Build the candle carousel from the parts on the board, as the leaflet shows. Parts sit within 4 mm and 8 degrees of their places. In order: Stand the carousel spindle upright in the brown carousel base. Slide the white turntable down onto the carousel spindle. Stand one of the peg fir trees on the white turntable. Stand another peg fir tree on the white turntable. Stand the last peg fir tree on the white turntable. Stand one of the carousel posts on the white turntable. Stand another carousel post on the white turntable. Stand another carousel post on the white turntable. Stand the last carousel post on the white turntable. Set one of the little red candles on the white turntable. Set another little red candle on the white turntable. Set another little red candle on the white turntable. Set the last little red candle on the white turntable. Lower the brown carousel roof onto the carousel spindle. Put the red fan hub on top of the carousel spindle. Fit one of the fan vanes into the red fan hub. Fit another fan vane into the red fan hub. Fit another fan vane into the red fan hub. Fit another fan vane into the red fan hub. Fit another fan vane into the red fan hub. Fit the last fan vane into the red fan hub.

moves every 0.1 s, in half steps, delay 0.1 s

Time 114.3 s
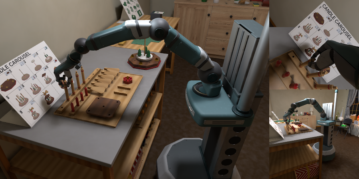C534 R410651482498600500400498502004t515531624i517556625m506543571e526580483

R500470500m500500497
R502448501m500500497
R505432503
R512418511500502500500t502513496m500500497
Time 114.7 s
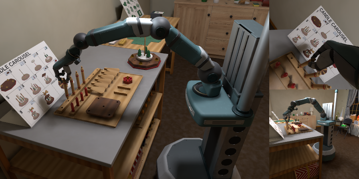C534 R410643482498600500400498502004t515531624i516556625m506544568e528579483

R524408524500504500500
R539410539500506500500m500500497
R554424552501510498500
R566442563500512497500
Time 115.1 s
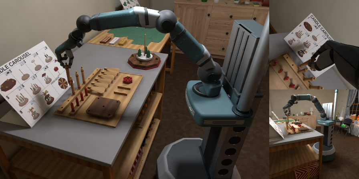C534 R417624488498600500400498506004t515532624i516557625m507544565e534572485

R573462573500514500500m500501498
R576478577500514500500
R577488578501514498500
R579498579501516498500
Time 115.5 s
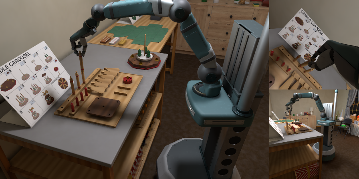C534 R432616504498600500401498516004t515532624i516557625m507545563e548561488

R580504580501518498500
R579508582501518498500
R577510583501518498500
R574510586501520498500
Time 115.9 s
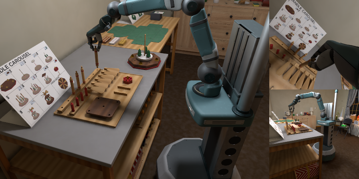C534 R450617521498600501404498529004t515532624i516557625m507545563e562555490

R573510587501520498500
R569510590500522500500
R570510592500522500500
R569510594501522498500
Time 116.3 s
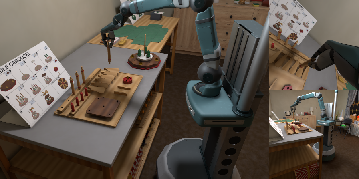C534 R465620539498600501410498544004t515532624i516557625m507545563e571552492

R565508596501522498500
R562510597501522498500
R561510598500524500500
R558510602500524500500
